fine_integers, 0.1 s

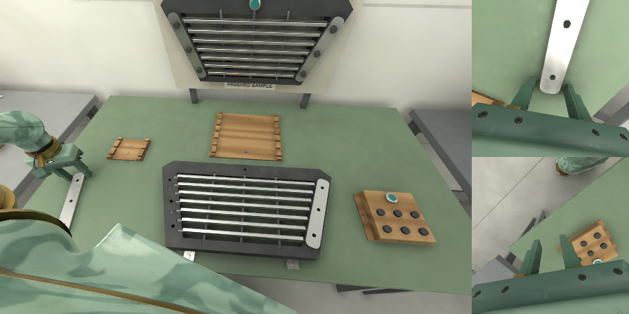R 340 -387 152, 0 0 -100, 10 100 0, 32. L 226 628 13, 1 0 -100, -59 81 0, 50. Base. Head 23 53. Camera 125 30 544, 56 24 -80, 40 -92 0
34024,-38741,15220,1541,31358,-12,3200,22622,62834,1342,-9655,29849,-57,4958,0,0,0,4076,9195

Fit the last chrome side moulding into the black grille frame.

34024,-38757,15210,1542,31359,-8,3200,22635,62819,1348,-9661,29849,18,4958,0,-1,3,4065,9195
